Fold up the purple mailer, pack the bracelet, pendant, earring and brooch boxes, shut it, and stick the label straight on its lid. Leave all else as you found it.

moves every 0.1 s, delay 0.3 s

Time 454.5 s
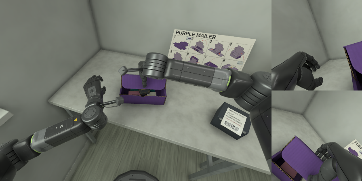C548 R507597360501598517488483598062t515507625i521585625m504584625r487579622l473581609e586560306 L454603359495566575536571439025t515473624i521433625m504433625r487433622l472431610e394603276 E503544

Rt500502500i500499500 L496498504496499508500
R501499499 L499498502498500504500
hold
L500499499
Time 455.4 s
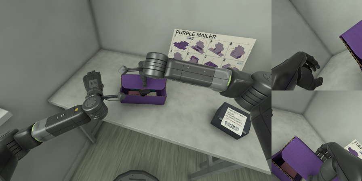C548 R507596360501598517488483598063t515506624i521585625m504584625r487579622l473581609e586560305 L450602362479571567522570432025t515473624i521433625m504433625r487433622l472431610e394599280 E503544

Rt500503500m500499500
hold
Ri500498500
hold
Rt500502500
R501502501i500499500
R501505503
R500507504m500501500
R500509505
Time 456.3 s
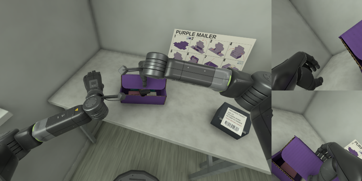C548 R507596360501598517488483598063t515506624i521585625m504584625r487579622l473581609e586560305 L450603362479571567522570432025t515473624i521433625m504433625r487433622l472431610e394599280 E503544

R501507504501500500500t500502500
R501504502
Rt500503500m500499500
Rt500505500i500498500
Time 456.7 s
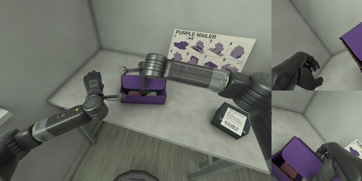C548 R507599362501598517488483598064t515506624i521585625m504584625r487579622l473581609e585562306 L450603362479571567522570432025t515473624i521433625m504433625r487433622l472431610e394599280 E503544

hold
R501502500501500500500t500504500
R501507499505501500500
R501512498509501500500t500503500
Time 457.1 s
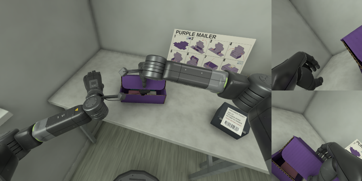C548 R507599362501598518488482598064t515505624i521585625m504584625r487579622l473581609e585562306 L450603362479571567522570432025t515473624i521433625m504433625r487433622l472431610e394599280 E503544

R500514496508500499500
R500514496504500500500
R500514496498500500500 L500499500
R501514497493500500500
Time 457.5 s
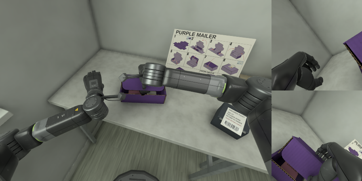C548 R507603362502596527489473596065t515505624i521585625m504584625r487579622l473581609e586565305 L450602362479571567522570432025t515473624i521433625m504433625r487433622l472431610e394599280 E503544

R501510498493500500500
Ri500500501
Ri500498500
Rt500507500i500498500
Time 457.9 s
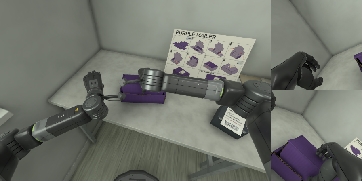C548 R507607361501597523489478597066t515503624i521585625m504585625r487579622l473581609e586567305 L450602362479571567522570432025t515473624i521433625m504433625r487433622l472431610e394599281 E503544

Rt500508500i500497500
R503504499497500500500
R508506497494500500500
R511509494489500500500e507496498
R509509492484500501500t500505501
R505509492484500501500i500497500
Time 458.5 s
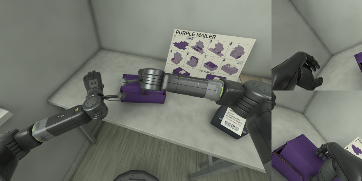C548 R507607360501598521489480597066t515505624i521585625m504586625r487579622l473581609e586567304 L450603362479571567522570432025t515473624i521433625m504433625r487433622l472431610e394599280 E503544

R502507494489500500500r500499500l500499500
R500505495493500500500t499499500i500502500m500499500r500507500l500503500
hold
hold
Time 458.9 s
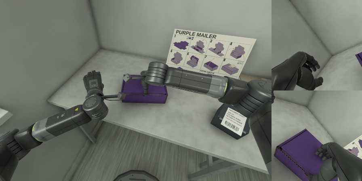C548 R509611357500600502489498599060t516510625i521583625m504586625r487579622l473581609e587566304 L450603362479571567522570432025t515473624i521433625m504433625r487433622l472431610e394599280 E503544

Rm501498501l500503500
Ri500502500m501497501
R501501498t500497500i500505500m501500501r500503500l500502500
R500498498i500503500
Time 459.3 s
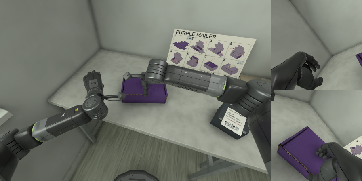C548 R509611357500600499489501599063t515508625i521586625m504587625r487586622l473587609e587566304 L450602362479571567522570432025t515473624i521433625m504433625r487433622l472431610e394599280 E503544

R500494499l500501500
R500491499l500501500
R501489499l500502500
R501493499m500501500l500502499
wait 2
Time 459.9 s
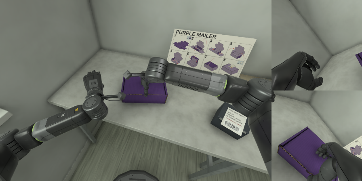C548 R509609356500600498489502599067t515506625i521588625m504587626r487588622l473589609e587564304 L450602362479571567522570432025t515473624i521433625m504433625r487433622l472431610e394599280 E503544

R500498499
hold
R500493499t500505500i500494500m500494500r500495500l499499499 L501494500499501501500t500495500i500504500m500505500r500505500l500506500
R501485499t500510500i500488500m500489500r500489500l499493499 L500485502498504501500
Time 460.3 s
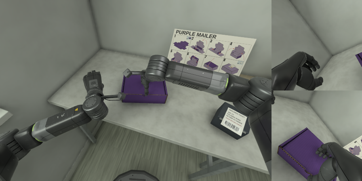C548 R509608356500600498489502599067t515506625i521588625m504588626r487588622l474587610e587564304 L450602362479571567522570432025t515473624i521433625m504433625r487433622l472431610e394599280 E503544

R503480498503501499500t500511500i500488500m500488500r500488500l499493499 L499472506497507500500t500495500i500505500m500505500r500505500l500506500
R508482495508502499500t500510500i500488500m500487500r500488500l499495498 L498462509496510500500t500495500i500505500m500505500r500505500l500506500e485474507
R513487493513503498500t500510499i500489500m500489499r500489500l499493499 L497454511495513500500t500496500i500505500m500505500r500505500l500506500e483467509
R518490492516503497500t500510500i500495500m500494499r500494500l500495500 L497449512494514500500t500495500i500505500m500505500r500505500l500506500e483464509
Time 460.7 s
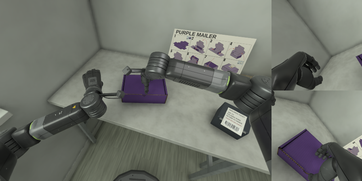C548 R510603356500600499490501599048t515514625i521578625m504578626r487579622l473579610e587562304 L450597363482573566517569429016t515468624i521437625m504438625r487438622l472437610e392596281 E503544

R519493491518503497500t500503500i500496500m500497500r500496500l500494500 L498446513493515500500t500495500i500505500m500506500r500505500l500506500e486464510
R519494491518503497500t500503500l500496500 L498444513493516500500t500495500i500505500m500505500r500505500e489463509
R519497491517504497500i500498500m500499500 L498446513493516499500t500495500i500505500m500505500r500505500e492465509
R518498492518504497500t501508498i500495499m500497499 L497446513494515499500t500497499i500502499m500502499
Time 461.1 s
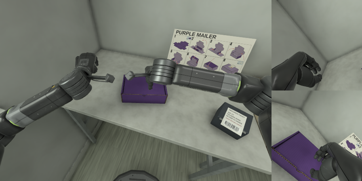C548 R516599354504598521493479598028t515525624i521568625m504568625r487569622l473573609e594561301 L449577369494578562503562422004t515463625i521444625m504445626r487444622l472445610e386582285 E503544

R518501492518504496500t500501500i500499500m500499500l500499500e511507492 L498447512494515499500t501486495i499508497m500505498
R519503492518504496500i500501500e510507492 L498450512494514500500t503474488i499514494m500507496
R519505492518504497500 L499457510495512500500t504473486i499516493m500508496
R518508491518503497500 L500467507496510499500t503483493i498511496m501505498
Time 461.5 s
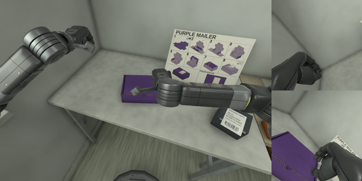C548 R524598352510589545497455589020t516530623i521564625m504566625r487567622l472570609e599564298 L449556374508584554485554417000t515457624i521447625m504449625r487449622l472447610e384568290 E503544

R519510492518503497500 L500479504498506499500t501497499i496504499m501501500
R519512492518504497500 L500490501t499511504i497496502m500498501
R518513492518504497500e503516493 Lm500498501
R516513493517504497500e501514494 Lt499510503i500499501
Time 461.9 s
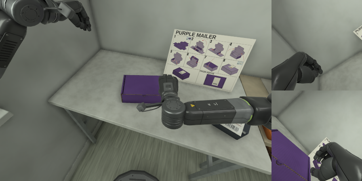C548 R532601350517573566499433575024t515527624i521566625m504566625r487567622l472569609e603570293 L448542378516587547474550417000t515444619i523451625m504452624r487449622l472447610e387560294 E503544

R514511495514503497500e501512494 Lt499510503m500498501
R511508496511502498500e500510495 Lt499510502i501498500
R507505496507501499500 Lt498510502i501498500
R503502498 Lm499497502
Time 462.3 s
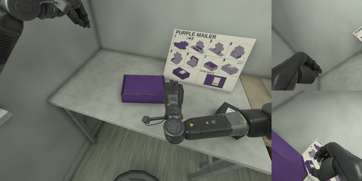C548 R539606348523555580499418557024t515527624i521566625m504566625r487567622l472569609e604576290 L448541378516587547474550417000t514446619i523450626m504453624r487449622l472447610e387560295 E503544

Lt497509502i501496501
Li502496501
Lt497509502i502495501
Lt496509502 B500500499
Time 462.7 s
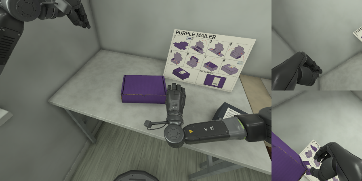C548 R541607347524550583499414552024t515527624i521566625m504566625r487567622l472569609e604578289 L448541378516587547474550417000t514448617i523452625m504454623r487449622l472447610e387560295 E503544

Li502494502 B497499492
Lt496508502m499495503 B493499478
B489498463
B485497449
B482497439
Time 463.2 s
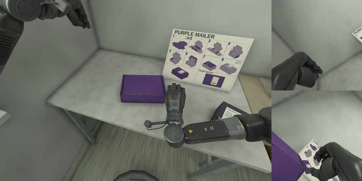C548 R541607347524550583499415552024t515527624i521566625m504566625r487567622l472569609e604578289 L448542378516587547474550417000t514449616i524452625m504455623r487449622l472447610e387560294 E503544

B480497432
Li502495501 B479496430
Lt496508502 B479496430
B480497435
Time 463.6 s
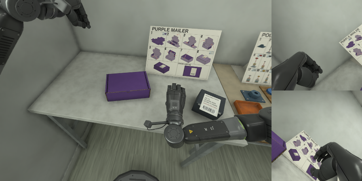C548 R541607347524550583499415552024t515527624i521566625m504566625r487567622l472569609e604578289 L448541378516587547474550417000t514450616i525449626m503454624r487449622l472447610e386560294 E503544

B483498444
B487498456
R499499500 B491498470
B496499485
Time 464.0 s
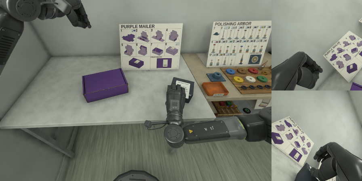C548 R540607347524550583499415552024t515527624i521566625m504566625r487567622l472569609e603578290 L448541378516587547474550417000t514452616i525449626m503454624r487449622l472447610e386560295 E503544

hold
hold
Lm500497501
hold
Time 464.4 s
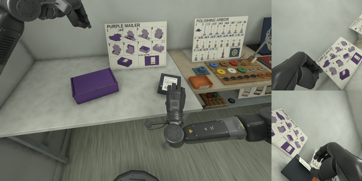C548 R541607347524550583499415552024t515527624i521566625m504566625r487567622l472569609e604578290 L448541378516587547474550417000t514452616i525450626m503454624r487449622l472447610e387560295 E503544

hold
hold
L501499499
hold
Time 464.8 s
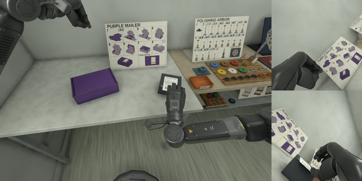C548 R541607347524550583499415552024t515527624i521566625m504566625r487567622l472569609e604578290 L448541378516587547474550417000t514452616i525450626m504453624r487449622l472447610e387560295 E503544

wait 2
R500505499
R499511499
R498514499e497513496
R498513498e499516493
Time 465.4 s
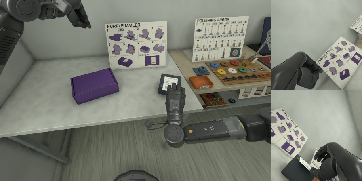C548 R541608347524550583499415552024t515527624i521566625m504566625r487567622l472569609e604578289 L448541378516587547474550417000t514452616i525450626m504453624r487449622l472447610e387560295 E503544

R500508498e500511494 Lm500498501
R501503499
hold
hold
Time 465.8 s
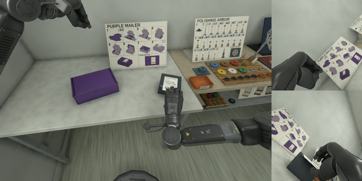C548 R540613347524550583499415552024t515527624i521566625m504566625r487567622l472569609e603584287 L448541378516587547474550417000t514452616i525450626m504454624r487449622l472447610e387560295 E503544

hold
R501499505
R503500510500499500500
R504500513
R504501513
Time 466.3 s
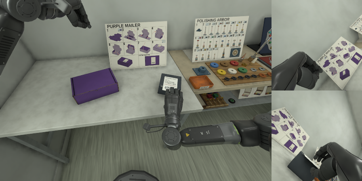C548 R540614347524550583499415552024t515527624i521566625m504566625r487567622l472569609e603584287 L448541378516587547474550417000t514452616i525450626m504454624r487449622l472447610e387560295 E503544

R504501513
R503501513500499500500
R504500513 Li501496501
R503500511e499496503
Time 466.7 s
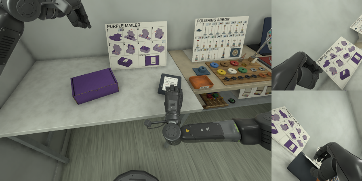C548 R541614353524550583498415552024t515527624i521566625m504566625r487567622l472569609e603583288 L448541378516587547474550417000t514452616i525450626m504454624r487449622l472447610e387560295 E503544

R502500507e499496503
hold
hold
hold
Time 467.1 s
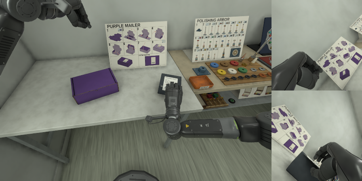C548 R542615358523550583498415552024t515527624i521566625m504566625r487567622l472569609e603581288 L448541378516587547474550417000t515452616i525449626m504454624r487449622l472447610e387560295 E503544

R501499499t500505500i500496500m500495500r500494500l500495500
hold
Rt500505500i500496500m500495500r500494500l500495500
Rt500504500i500496500m500495500r500494500l500495500
Rt500504500i500496500m500495500r500494500l500495500
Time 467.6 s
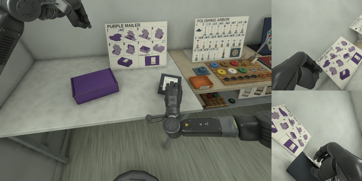C548 R542615359523550583498415552017t515530624i521563625m504563626r487563622l472566609e603581288 L448542378516587547474550417000t515452616i525449626m504454624r487449622l472447610e387560295 E503544

Rt500504500i500496500m500494500r500494500l500495500
Rt500504500i500495500m500494500r500494499l500495500
Rt500504500i500495500m500494500l500495500
Rt500504500i500495500m500499499r500497500l500495500
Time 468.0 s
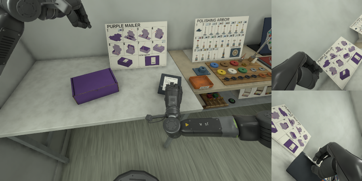C548 R542615359523550583498415552007t515535624i521559625m504556626r487556622l472560609e603581288 L448542378516587547474550417000t515452616i525448626m504454624r487449622l472447610e387560295 E503544

Rt500506500i500500499
Rt500507497i500496498m500496498r500496500l500495500
Rt502520492i499488495m500492497
Rt504529485i499481492m500488495
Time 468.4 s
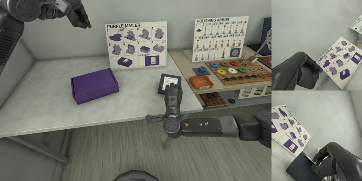C548 R542615359523550583498415552003t515537625i521556626m504554626r487551622l472554609e603581289 L448542378516587547474550417000t515452616i525448626m504454624r487449622l472447610e387560295 E503544

Rt505531484i499480491m501487494r501494497
R500500499t504530484
R499497498 Li500498500
R499493496t503528485r502495498
